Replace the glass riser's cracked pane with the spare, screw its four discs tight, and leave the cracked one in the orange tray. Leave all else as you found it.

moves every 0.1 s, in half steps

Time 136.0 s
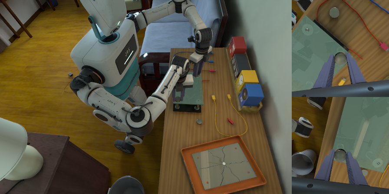C554 R522690379500600500600500490031e480625316 L556690423500600500580500560031e537618496

R500500500500550500500 L500502500500550500500
hold
L500502500500502500500
hold
hold
R500500500500500500510 L500502500500498500510
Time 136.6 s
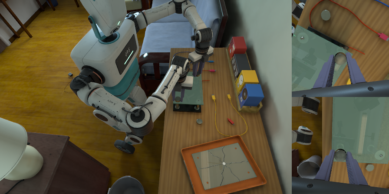C554 R522690379501600500597500477031e480625316 L556690423500600500587500549031e537618496

hold
hold
L500502500500500500500
hold
hold
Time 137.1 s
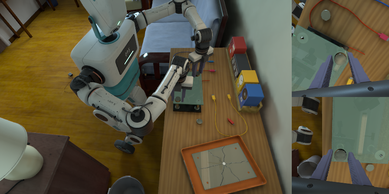C554 R522690379500600500597500477041e480625316 L556691423500600500587500549041e537618496

R500500500500482500500e499496499 L500498500500482500500
R500500500500440500500 L500498500500442500500e499492499
R500500500500406500500 L500500500500408500500
R500500500500394500500 L500500500500394500500
R500502500500392500500e501500501 L500500500500392500500e499492501
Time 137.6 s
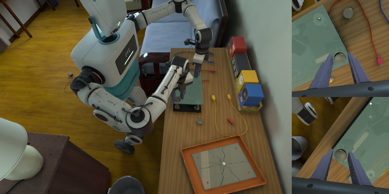C554 R522690379500600500589499545041e480626316 L556690424500600501536499593041e537617496

R500500500500392500500 L500500500499392499500
R500500500500392500500 L500500500499392499500
R500500500499392501500 L500500500499392501500e499492499
R500500500499392501500 L501500499499392501500
R500500500500390500500e500498500 L500500500500392500500
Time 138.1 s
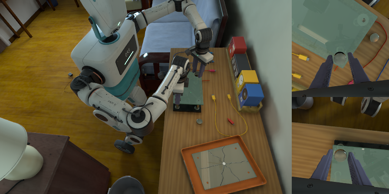C554 R522690379500600500508500600041e481627316 L556691423500600500439500580041e536615496

R500500500500390500500 L500500500500392500500
R500500500500392500500 L500500500500392500500
R500500500500392500500 L500500500500392500500e499492499
R500500500500392500500 L500500500500394500500
R500500500500392500500e500498500 L500500500499394499500
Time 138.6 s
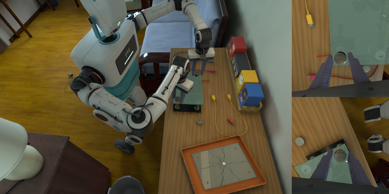C554 R522690379499600500419499559041e481627317 L556690423500600500400500491041e536613495

R500500500500390500500 L500500500499392499500
R500500500500390500500 L500500500500392500500e497484497
R500500500500392500500 L500500500500392500500
R500500500500392500500 L500500500500392500500
R500500500500392500500e500498500 L500500500500392500500
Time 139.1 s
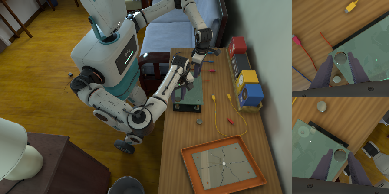C554 R522690379499600500404499471041e481628317 L556690423500600500446500416041e536610495

R500500500500392500500 L500500500500392500500
R500500500501392499500 L499500499500392500500
R500500500501390499500 L500500500500392500500
R500500500500390500500e500498500 L500500500499392499500e496484499
R500500500500392500500 L500500500499392499500
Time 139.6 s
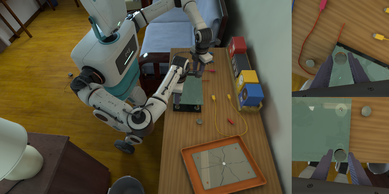C554 R522690379500600500485500401041e481628317 L556691423500600500552500415041e535608494

R501500501500392500500 L500500500500394500500
R500500500500392500500 L500500500500392500500
R500500500500392500500e500498500 L500500500500392500500
R500500500500408500500 L500498500499410501500
R500500500500450500500 L500500500500450500500
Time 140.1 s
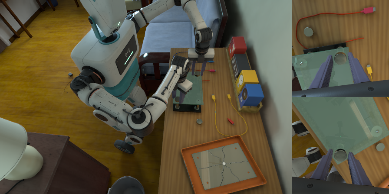C554 R522690379500600500569500428041e481628317 L556690423500600500599500489041e535605493

hold
R500500500500498500500 L500500500
Le499494499
hold
hold
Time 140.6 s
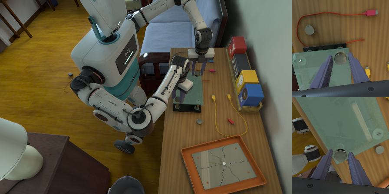C554 R522690379500600500571500429041e481628317 L556690423500600500600500491041e534604493

R500500500500500500460 L500500500500500500460
hold
hold
hold
hold
R500500500
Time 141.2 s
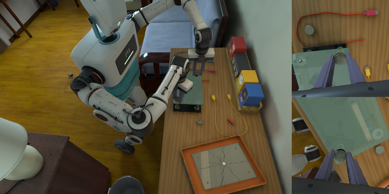C554 R522690379500600500571500429031e481628317 L556690423500600500600500491031e534604493

R500500500500516500500 L500500500500508500500
R500500500500556500500 L500500500500530500500
R500500500500588500500 L500500500500548500500
R500500500500598500500e499494499 L500500500500554500500e501506501
R500500500500600500500 L500500500500556500500
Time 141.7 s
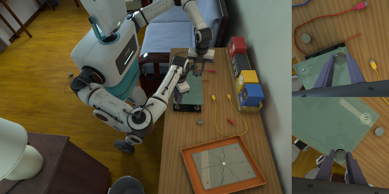C554 R522690379500600500532500405031e481628317 L556690423500600500594500466031e535605493

R500500500500600500500 L499500501500556500500
R500500500500600500500 L497500500500556500500
R500500500500602500500 L497500500501554501500
R500500500500602500500e497496497 L497500500501554501500
R500500500500600500500 L497500500501556501500
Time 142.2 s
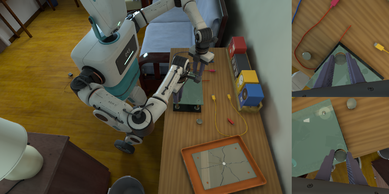C554 R522690379500600500434500425031e481628317 L556690423500600500561500421031e535608494

R500500500500600500500 L497500500501556501500
R500500500499602499500 L499500501501554501500
R500500500499602499500e499492499 L499500501501554501500
R500500500500600500500 L497500503501556501500
R500500500500600500500 L497500503501556501500e500498500
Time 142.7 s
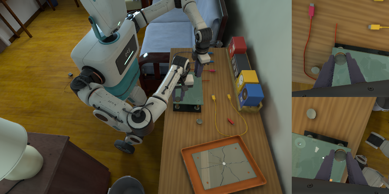C554 R522690379500600500400500500031e481627317 L556690423500600499518499402031e535610495

R499500499500600500500 L497500503501556501500
R499500499500602500500 L497500503503554500500
R499500499500602500500 L497500503503554500500
R500500500500594500500e499496499 L497500503503554500500
R500500500500574500500 L497500503501554499500
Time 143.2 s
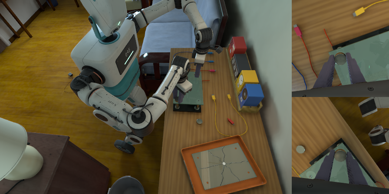C554 R522690379500600500441499581031e481627316 L556691423500600499467499406031e536610495

R500500500500560500500 L497500503501554499500
R500500500500554500500 L497500503503554500500
R500500500500554500500 L497500503503554500500
R500500500500556500500 L497500503503556500500
R500500500500548500500 L499500504503548500500e500496497
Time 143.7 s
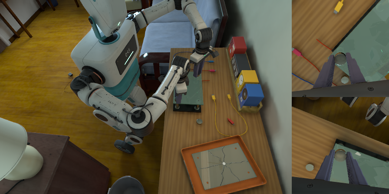C554 R522690379500600500497500600031e481627316 L556691423500600499423499436031e536612495

R500500500500528500500 L499500504503528500500
hold
hold
L500500500500500500500
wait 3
R500500500500504500513 L500500500500500500514
hold
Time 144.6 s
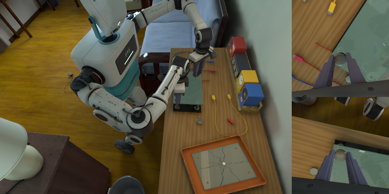C554 R522690379500600500507500600031e481627316 L556691423500600499417499445031e536612495

hold
hold
hold
hold
hold
R500486500500496500500 L500486503501500499500
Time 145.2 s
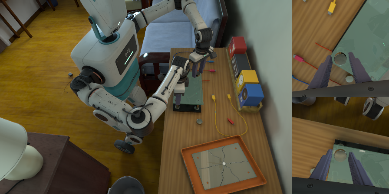C554 R522690379500600500509500600044e481627316 L556691423500600499417499445045e536612495

R500466500500490500500 L499468504503496500500
R516458485500470500500 L486460517503476500500
R542468463500446500500 L465468536500452500500
R565484443499432501500 L448480556500436500500
R579494432499426499500 L437492570500430500500
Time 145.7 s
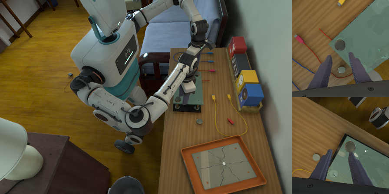C554 R528683374499600501479499598044e480624316 L551683428500600500433500426045e532608503

R582502429499424499500 L432504574500428500500
R580506428499422499500e510496516 L432512571500428503500e459506570
R567526440499422499500 L448532556500428503500
R547554460500422497500 L467560535501426501500
R526580478499424499500 L483580517501430501500
